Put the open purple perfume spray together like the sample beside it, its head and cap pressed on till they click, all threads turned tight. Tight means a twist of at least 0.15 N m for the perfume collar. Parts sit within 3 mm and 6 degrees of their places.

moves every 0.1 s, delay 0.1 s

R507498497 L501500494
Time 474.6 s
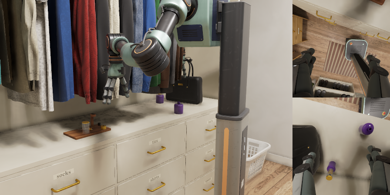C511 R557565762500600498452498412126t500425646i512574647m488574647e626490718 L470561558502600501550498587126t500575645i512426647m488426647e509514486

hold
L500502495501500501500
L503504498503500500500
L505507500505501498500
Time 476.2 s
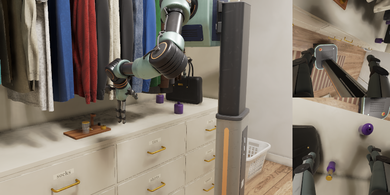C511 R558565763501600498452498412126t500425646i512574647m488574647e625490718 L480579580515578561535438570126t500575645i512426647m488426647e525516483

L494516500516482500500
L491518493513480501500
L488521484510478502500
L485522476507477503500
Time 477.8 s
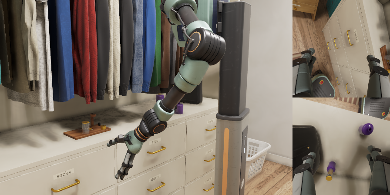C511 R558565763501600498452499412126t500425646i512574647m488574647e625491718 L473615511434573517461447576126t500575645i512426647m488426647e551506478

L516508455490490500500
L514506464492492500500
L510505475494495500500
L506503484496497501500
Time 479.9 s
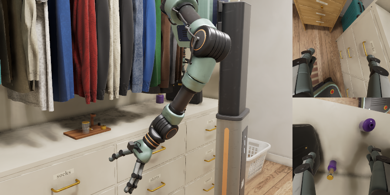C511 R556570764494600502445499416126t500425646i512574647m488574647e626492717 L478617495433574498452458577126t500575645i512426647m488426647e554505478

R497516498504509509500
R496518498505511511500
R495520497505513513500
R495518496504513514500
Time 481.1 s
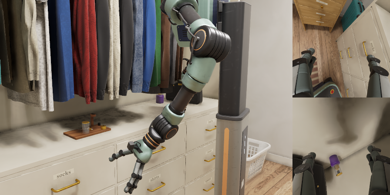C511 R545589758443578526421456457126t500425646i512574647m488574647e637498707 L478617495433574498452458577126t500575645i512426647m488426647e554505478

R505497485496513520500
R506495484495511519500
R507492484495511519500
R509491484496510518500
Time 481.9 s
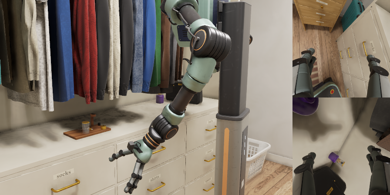C511 R550585749420547538445418486126t500425646i512574647m488574647e646499698 L478617495433574498452458577126t500575645i512426647m488426647e554505478

R508491491496504510500
R507493493497503508500
R505495494498502506500
R504497495
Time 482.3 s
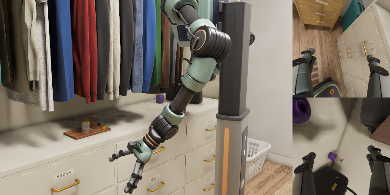C511 R552582746417539540455411492126t500425646i512574647m488574647e648498697 L478617495433574498452458577126t500575645i512426647m488426647e554505478

R503498497
R502498499500500501500
hold
hold
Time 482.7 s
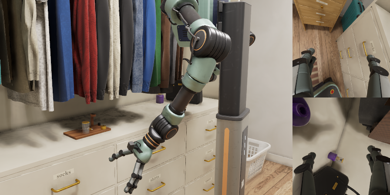C511 R553582746417538540456411493126t500425646i512574647m488574647e648498696 L478617495433574498452458577126t500575645i512426647m488426647e554505478

hold
hold
hold
R502498497
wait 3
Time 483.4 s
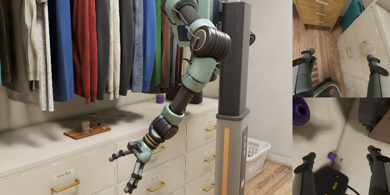C511 R553582745417538540456410493126t500425646i512574647m488574647e648498696 L478617495433574498452458577126t500575645i512426647m488426647e554505478

B499499498
B497496491
B494491478
B489485464
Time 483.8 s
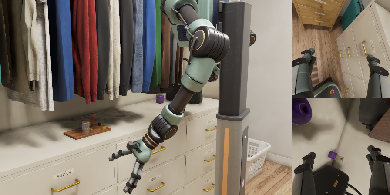C511 R558581747418538543455411494126t500425646i512574647m488574647e653498695 L477618498433574500454458578126t500575645i512426647m488426647e553505480

R504500500500500500500 L504500499500500500500 B485480452
B481476443
B478472434
B476469426
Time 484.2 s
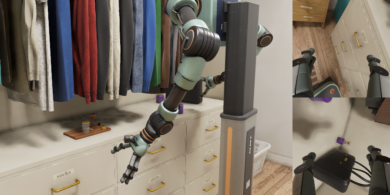C511 R595582752426538555455411501126t500425646i512574647m488574647e680498686 L476618520434574511467458584126t500575645i512426647m488426647e547504489

B475468421
B474468419
B474468421
B475469424
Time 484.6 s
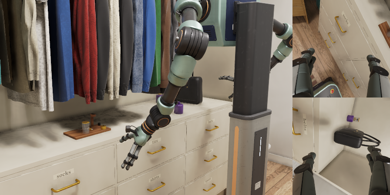C511 R649582750440538571457411512126t500425646i512574647m488574647e716498666 L479617551438574526487458590126t500575645i512426647m488426647e541504505

B478472431
B480475437
B483478446
B485482456
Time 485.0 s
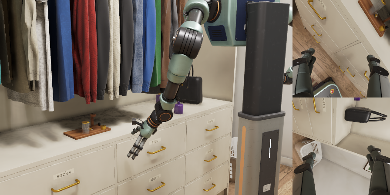C511 R689581738454538580459411519126t500425646i512574647m488574647e740498645 L486617574444574537503458590126t500575645i512426647m488426647e539505518

B488487467
B494493482
R504506505 L503499504
hold
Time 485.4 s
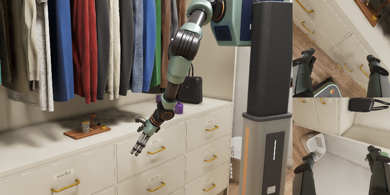C511 R704581732460538583461411522126t500425646i512574647m488574647e747499635 L490617582446574540509458590126t500575645i512426647m488426647e539505522

hold
L500501498
hold
hold
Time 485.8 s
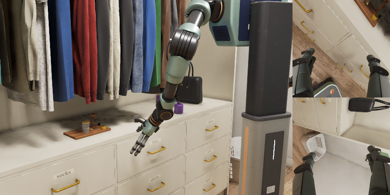C511 R702581733460538583460411522126t500425646i512574647m488574647e747499636 L489618582446574540509458590126t500575645i512426647m488426647e539505522

hold
hold
hold
R501502500
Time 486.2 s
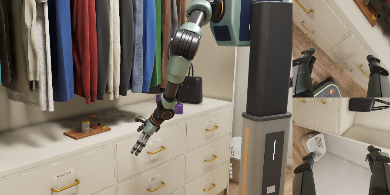C511 R702581733460538583461411522126t500425646i512574647m488574647e747499636 L489618582446574540509458590126t500575645i512426647m488426647e539505522

hold
R502505499 L502503499
R503510500e499509501 L502508499e496509502
R503516500e500515502 L501514499e495515502
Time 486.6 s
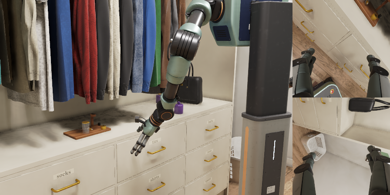C511 R702582733460538583461411522126t500425646i512574647m488574647e747501635 L490619582446574540509458590126t500575645i512426647m488426647e539507522

R502522500e500521502 L501520498e495520502
R501526500e497527499 L501524499e498525503
R502529500e496532497 L501527499e500528504
R502529500e496531497 L501527499e499528504
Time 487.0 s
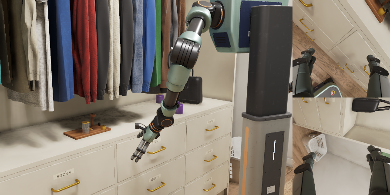C511 R702592733460538583461411522126t500425646i512574647m488574647e746511634 L489629582446574540509458590126t500575645i512426647m488426647e540516523

R502525500e498526500 L501523498e497524503
R502524500e499523501 L501522499e497523502
R502524500e499524501 L501522499e497523502
R502524500e500523501 L502521499e496522502
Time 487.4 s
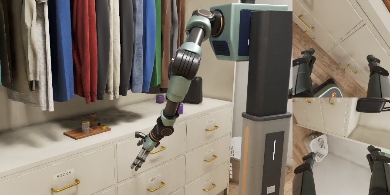C511 R702602733459538583461411522126t500425646i512574647m488574647e746521634 L489638582446574540509458590126t500575645i512426647m488426647e540526523

R502524500e500522502 L502521499e496522502
R502524500e500523502 L501522499e496523502
R502523500e500523501 L501522499e496523502
R502524500e499523501 L501523499e497523502
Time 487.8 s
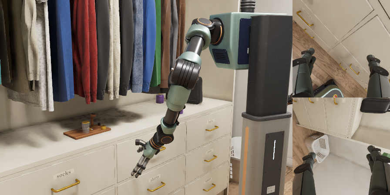C511 R702611733460538583461411522126t500425646i512574647m488574647e746530634 L489647582446574540509458590126t500575645i512426647m488426647e540535523

R502524500e499524501 L501523499e497524502
R502525500e499524501 L501522499e497523502
R502525500e499524501 L501522499e497523502
R502524500e499524501 L501522499e497523502
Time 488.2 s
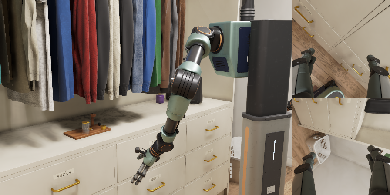C511 R702620733460538583461411522126t500425646i512574647m488574647e746539634 L490656582446574540509458590126t500575645i512426647m488426647e540544523

R501523500e500522501 L501522499e496522502
R501519500e503516505 L501518499e493519501
R502514500e504510507 L501512499e492513500
R502507500e502504505 L501505499
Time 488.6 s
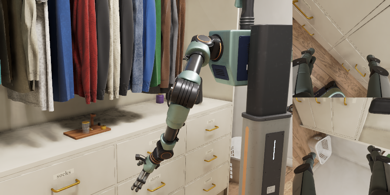C511 R702627733460538583460411522126t500425646i512574647m488574647e747545636 L490663582446574540509458590126t500575645i512426647m488426647e539551522

hold
hold
R502503500
hold
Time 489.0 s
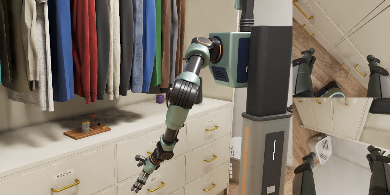C511 R702627733460538583461411522126t500425646i512574647m488574647e747546636 L490664582446574540509458590126t500575645i512426647m488426647e539551522

Rt500503500i500497500m500497500 L501501500501499500500t500497500i500503500m500503500
Rt500512500i500489500m500489500 L505502505504494496500t500488500i500512500m500512500
Ri500488500m500488500 L511503511508488492500t500488500i500512500m500512500
Rt500510499i500489499m500489499 L518503520514479486500t500490500i500511500m500511500
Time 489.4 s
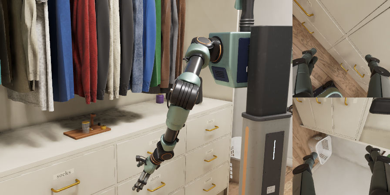C511 R702627733460538583461411522112t500435646i512564647m488564647e747546636 L491664584447575540499452588112t500565646i512436647m488436647e540553523

Rt500507499i500490499m500490499 L524505526520470480500t500493500i500511500m500511500
Rt500506500i500489500m500489500 L528505532523466476500t500494500i500504500m500504500
Rt500506500i500488500m500488500 L529505533523465474500t500494500i500504500m500504500
Rt500506500i500487500m500487500 L529503535523465473500t500499500
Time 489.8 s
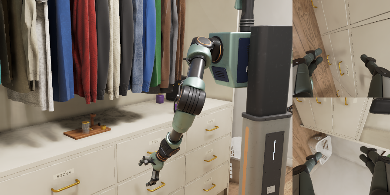C511 R702627733460538583461411522092t500443646i512551647m488551647e747546636 L502666597453578540446438557096t500557646i512444647m488444647e547559525

Rt500507500i500488500m500488500 L529502536523465472500t500490501i500513500m500513500
Rt500508500i500488500m500488500 L530500539523466470500t500499500i500503500m500503500
Rt500509500i500488500m500488500 L530498542522467469500t500496500i500503500m500503500
Rt500509500i500488500m500488500 L529494544521469468500t500502499i500496500m500496500
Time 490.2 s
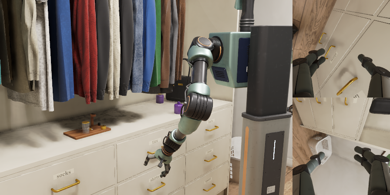C511 R702627733460538583461411522068t500451646i512537647m488537647e747546636 L514666614465581546409460502086t500553646i512450647m488450647e554566529

Rt500509500i500488500m500488500 L529492545520471467500
Rt500509500i500488500m500488500 L529487546519474465500
Rt500512500i500495500m500495500 L528484545518477464500
Rt500512500i500495500m500495500 L528479546517480462500
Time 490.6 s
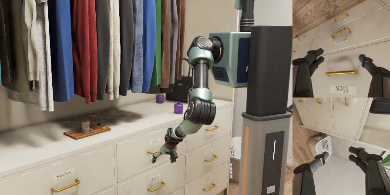C511 R702627733460538583461411522044t500463646i512524647m488524647e747546636 L525661633484579559409511460089t500554646i512448647m488448647e557572534

Rt500512500i500497500m500497500 L528476545515483461500
Rt500506500i500499500m500499500 L526470541514487462500
Rt500508498i500492498m500492498 L525465540514488461500
Rt500503500i500499500m500499500 L522463537513490462500
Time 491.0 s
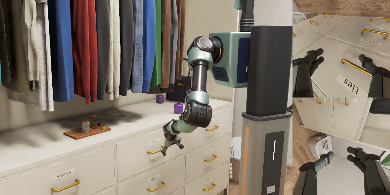C511 R702627733460538583461411522030t500474645i512521646m488521646e747546636 L536649652510566574440564451089t500554646i512447647m488448647e553576539

Rt500507498i500495499m500495499 L520460537512490461500
Rt500517494i500489496m500489496 L518459536510489460500
Rt500501500i500499500m500499500 L518459536508488459500
Rt500497502i500505501m500505501 L516462536505487457500
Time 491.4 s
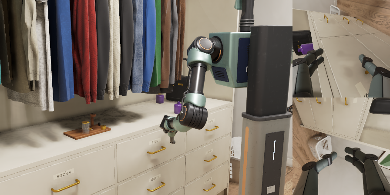C511 R702627733460538583461411522010t500486642i512513644m488513644e747546636 L544631667528543586493590457089t500554646i512447647m488447647e551579545

Ri500508503m500508503 L515464538502486455500
L512469540499485455500
L509472541498485454500
L506475544497484453500
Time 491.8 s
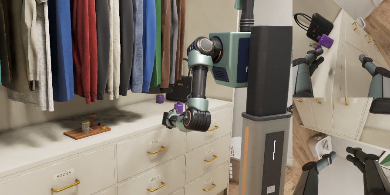C511 R702627733460538583461411522025t500479645i512521647m488521647e747546636 L548617685530522593558573464089t500554646i512447647m488447647e559586557

L505479545496485454500
Rt500499500 L505485546494487456500
L505491543493489460500
L505496534493492469500
